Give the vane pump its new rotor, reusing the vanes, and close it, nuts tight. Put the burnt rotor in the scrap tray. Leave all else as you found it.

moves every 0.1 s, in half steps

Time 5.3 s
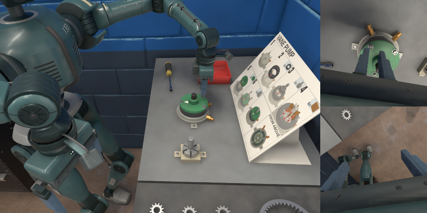C541 R453598315501600500463500407110e382528295 L533635432500600500493500400020e494563494

L501528508
L500526506
L501518504
L501512502
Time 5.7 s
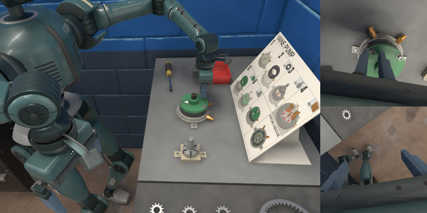C541 R453598315501600500463500407110e382528295 L533639433500600500493500400020e494566495

L501512502
L500514500
L500510500
hold
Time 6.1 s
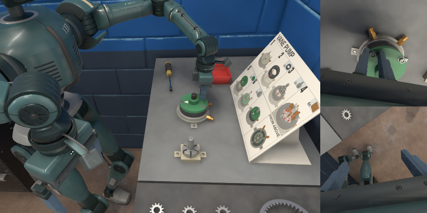C541 R453598315501600500463500407110e382528295 L533642434500600500493500400020e494567495

hold
L500500500500498500480
hold
hold
hold
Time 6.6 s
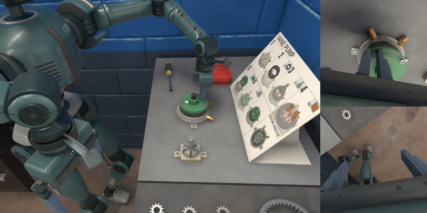C541 R453598316501600500463500407110e382528295 L533642434500600500494500400013e494567495

hold
hold
L499500498500500500510
L499500498500500500505
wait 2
